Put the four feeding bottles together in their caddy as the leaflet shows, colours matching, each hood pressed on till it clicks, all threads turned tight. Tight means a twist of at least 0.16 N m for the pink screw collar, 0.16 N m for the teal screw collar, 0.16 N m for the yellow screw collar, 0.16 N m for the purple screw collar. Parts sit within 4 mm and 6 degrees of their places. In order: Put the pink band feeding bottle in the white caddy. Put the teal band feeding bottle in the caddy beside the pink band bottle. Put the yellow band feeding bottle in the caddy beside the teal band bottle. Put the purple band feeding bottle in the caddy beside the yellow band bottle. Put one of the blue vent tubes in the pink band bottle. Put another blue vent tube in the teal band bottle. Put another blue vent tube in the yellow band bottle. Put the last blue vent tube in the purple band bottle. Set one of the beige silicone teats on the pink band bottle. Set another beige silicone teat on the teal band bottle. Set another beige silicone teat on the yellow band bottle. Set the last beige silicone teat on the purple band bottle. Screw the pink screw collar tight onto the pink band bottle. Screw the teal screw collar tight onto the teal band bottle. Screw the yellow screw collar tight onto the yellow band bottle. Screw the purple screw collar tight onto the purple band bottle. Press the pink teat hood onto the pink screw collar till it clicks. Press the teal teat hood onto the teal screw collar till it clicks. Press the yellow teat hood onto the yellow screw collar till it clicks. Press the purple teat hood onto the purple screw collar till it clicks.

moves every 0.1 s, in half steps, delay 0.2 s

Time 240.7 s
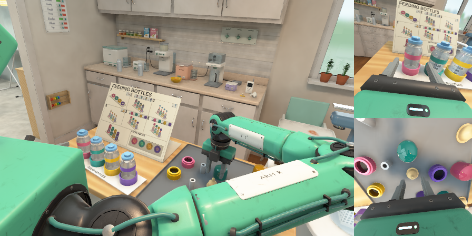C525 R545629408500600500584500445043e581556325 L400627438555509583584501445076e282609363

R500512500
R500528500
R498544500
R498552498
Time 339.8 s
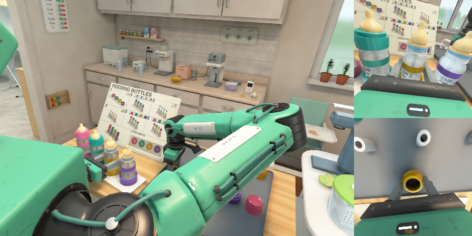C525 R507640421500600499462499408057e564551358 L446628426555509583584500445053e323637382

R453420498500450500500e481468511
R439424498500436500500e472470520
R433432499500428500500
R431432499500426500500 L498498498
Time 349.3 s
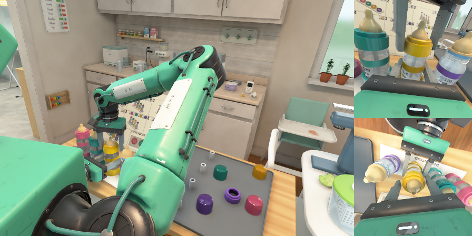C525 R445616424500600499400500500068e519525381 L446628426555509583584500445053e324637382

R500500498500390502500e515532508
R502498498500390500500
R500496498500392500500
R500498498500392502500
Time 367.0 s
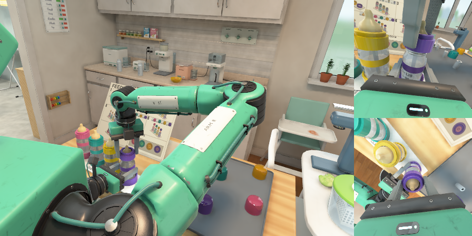C525 R463613411500600500590500543056e546543373 L464628414554510583584500445054e345646383

hold
hold
R500504498500530500500
R500504498498562500500e494490501
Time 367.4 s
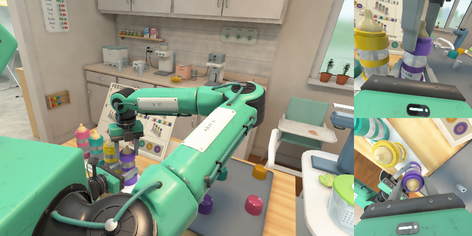C525 R463614411500600500590500543056e546544373 L464628414555509583584500445054e345646383

R499504496498586500500
R499504496500602500500
R499504496500608498500e490482499
R500504498498610500500
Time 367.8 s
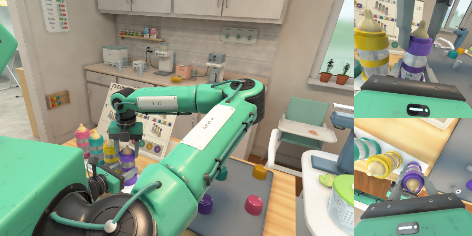C525 R463614411500600500600500496056e545542373 L464628414555510583584500445054e345646383

R500504498498610500500e490480499
R500504498500610500500
R498504498500610498500
R498504498500610498500e486480500
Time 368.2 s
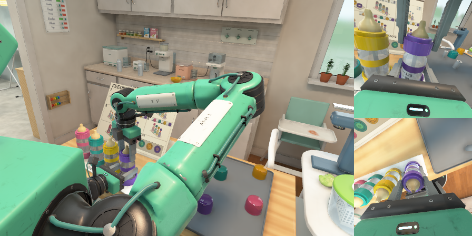C525 R463614411500600500566500425056e544537372 L464628414555510583584500445054e345646383

R500504498500610500500
R500504498500612500500e487476496
R500504500500612500500
R500504500500610498500e484474498
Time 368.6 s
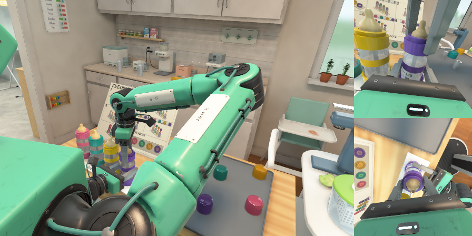C525 R463615411500600500491500400056e542533372 L464628414555510583584500445054e345646382

R500504500500610498500
R502504500500610498500e481470496
R502504500500610500500
R502504498500610498500e477468493
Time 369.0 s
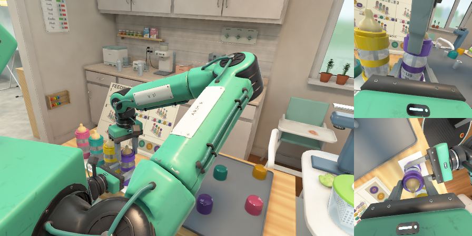C525 R463615411500600499421500439056e539527371 L464628414555510583584500445054e345646382

R502504498500610498500
R502506498500612498500
R504504499500612498500
R504504497500610498500e484486500
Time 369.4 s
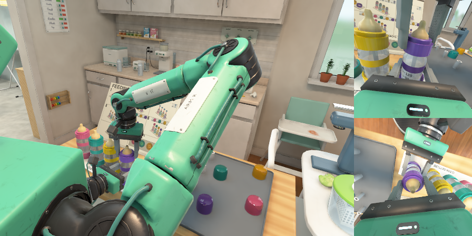C525 R463615411499600499400499505056e534519368 L464628414555510583584500445054e346646383

R504506497500610498500e497502505
R504504497498608498500e497502505
R504504497498592498500
R504506497500572498500
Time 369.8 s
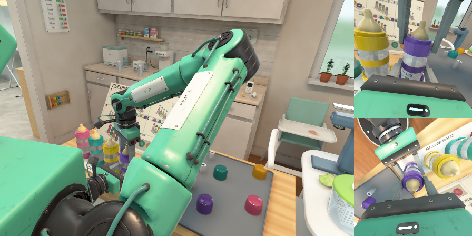C525 R463615411499600500436500577056e532516367 L464628414555510583584500445054e346646383

R502504498500542498500
R504504497
hold
hold
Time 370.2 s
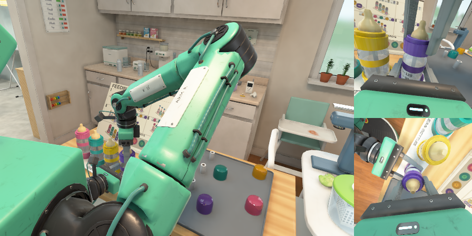C525 R463615411499600500483500598056e529513366 L464628414555510583584500445054e346646383

R504504497500500498512
hold
hold
hold
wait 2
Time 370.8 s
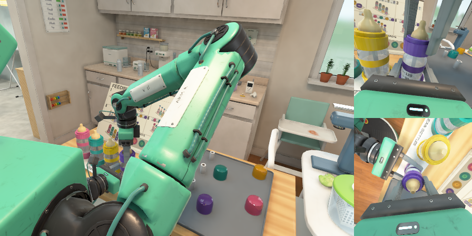C525 R463615411499600500483500599056e529513366 L464628414555510583584500445054e346646383

R497498496500486500500
R497498496500456500500
R498498498500428500500
R500498500500406500500
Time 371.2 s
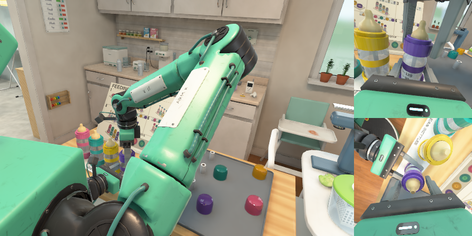C525 R463616411500600500475500597068e530513367 L464628414555509583584500445054e345646383

R500498498500396500500
R500498498502392500500
R498498498502390500500e519534509
R498500498500392500500
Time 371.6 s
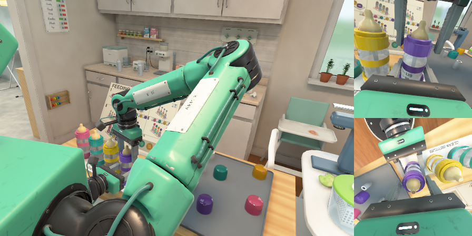C525 R463616411500600499418501558068e535520369 L464628414555510583584500445054e345646383

R498498498500392502500
R500498498500392502500e515530508
R499500496500392500500
R498498498500390500500
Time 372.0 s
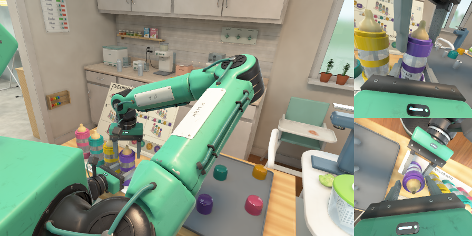C525 R463616411500600499402500480068e539528371 L464628414555510583584500445054e345646383

R498498498500390500500e511528507
R498498498500392502500
R497498496500392500500
R498500498502392500500e507526507
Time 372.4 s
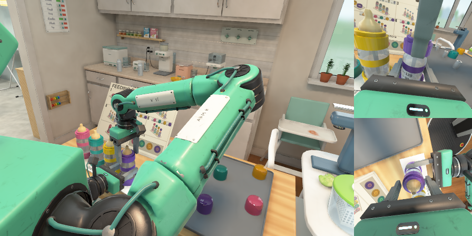C525 R463616411501600499448499415068e542533372 L464628414555510583584500445054e345646382

R498500498502392502500
R498498498500390500500e507522505
R500498498500390500500
R498498498500392500500
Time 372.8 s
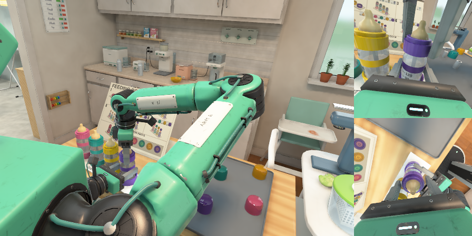C525 R463616411500600500526500403068e544539373 L464628414555510583584500445054e345646383

R500498498500392500500e505520503
R500500498500392500500
R498498498500392500500
R498498498500390500500e505516503
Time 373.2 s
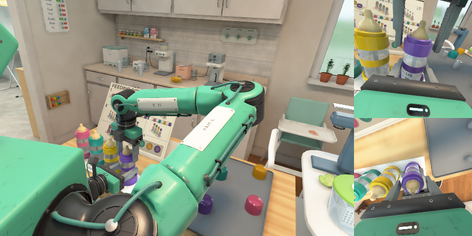C525 R463616411500600500588499453068e546543373 L464628414555510583584500445054e345646383

R498498498500400500500
R498498498502418500500
R498500498502446500500
R500500498500476500500
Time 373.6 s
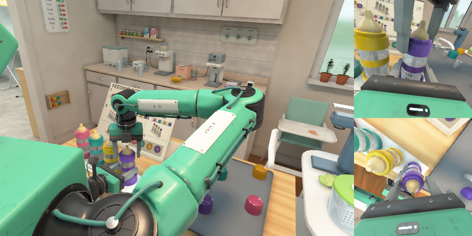C525 R463616411500600500596500527068e546547374 L464628414555510583584500445054e345646383

hold
hold
hold
R498498498500500500460
R498498498500500500460
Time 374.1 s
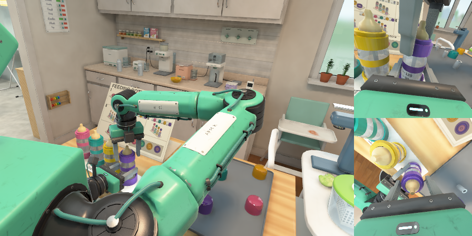C525 R463616411500600500590500543068e547549374 L464628414555510583584500445054e345646383

R498498498500500500460
R500498498500500500490
R500498498500516500490
R500498498500542500490e494490501
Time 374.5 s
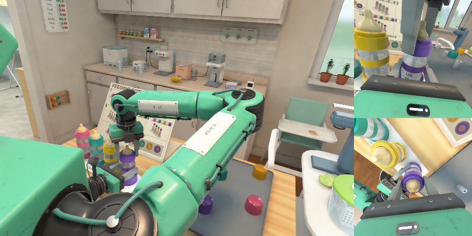C525 R463616411500600499590500544057e547549374 L464628414555510583584500445054e345646383

R500498498500570498500
R498498498500590498500
R498500498500600500500e494484499
R500498498500604500500
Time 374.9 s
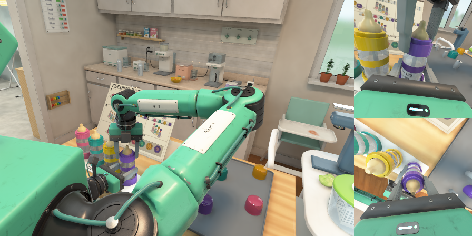C525 R463616411500600499600500507057e546547374 L464628414555510583584500445054e345646383

R498498498500604498500
R498498498500604498500
R498498498502604498500e492480499
R500500498502604500500
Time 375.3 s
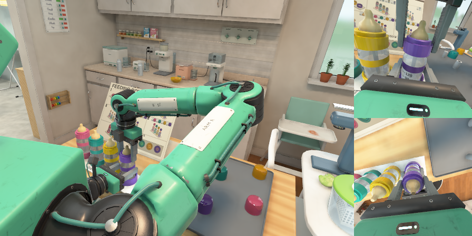C525 R463616411500600499576499435057e545543374 L464628414555509583584500445054e345646383

R500500498500604500500e492478497
R500498498500604500500
R498498498500604498500
R498500500500604498500e488478500
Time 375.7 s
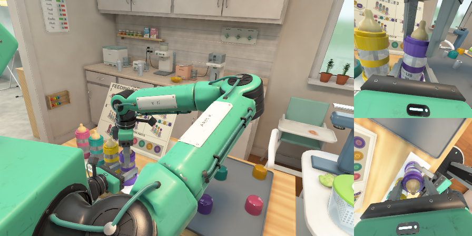C525 R463616411500600499518499402057e544539373 L464628414555509583584500445054e345646383

R498500500500604498500
R500498500502604498500
R500500498502604498500e487476496
R500500500500604498500
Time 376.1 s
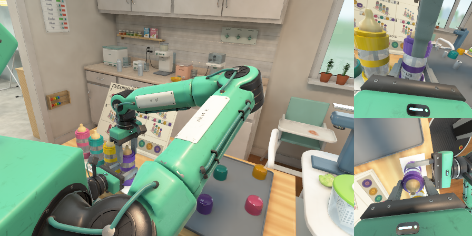C525 R463616411500600499436499423057e542534372 L464628414554510583584499445054e345646382

R500500500500604498500
R500500500500604498500e481470496
R502500498500604498500
R502500498500604498500
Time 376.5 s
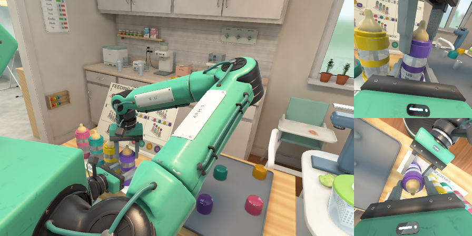C525 R463616411499600499400499490057e540529371 L464628414554510583584500445054e346646383

R502500500500604498500
R502500500499606496500e473466496
R502500498499596496500
R502500498500580498500
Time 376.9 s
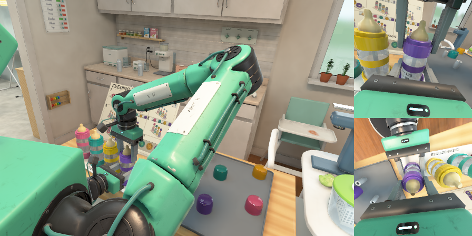C525 R463616411499600499422500563057e536523370 L464628414555510583583500445054e345646383

R500498498500556500500
R500498498500528500500
hold
hold
